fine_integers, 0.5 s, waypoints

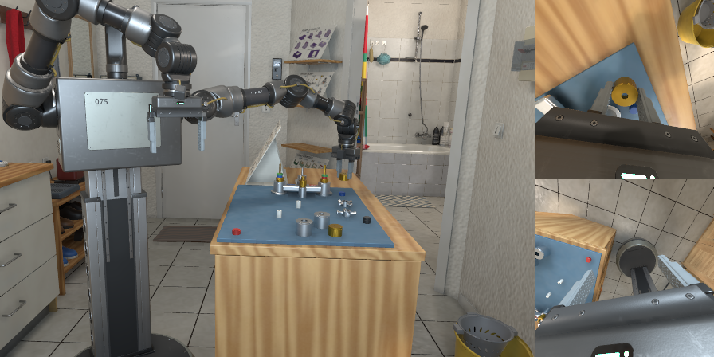R 453 62 1144, 0 0 -100, 0 -100 0, 110. L 100 891 937, 0 0 -100, 95 32 0, 41. Base. Camera 1456 -258 1292, -85 49 -21, 49 87 3
45274,6170,114378,31399,5,-18,11000,10044,89122,93733,18302,25501,-19,4063,0,0,0

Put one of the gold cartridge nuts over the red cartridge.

45244,6107,114398,31413,5,-6,11000,11779,77912,103660,14421,27839,-129,3068,0,-2,7
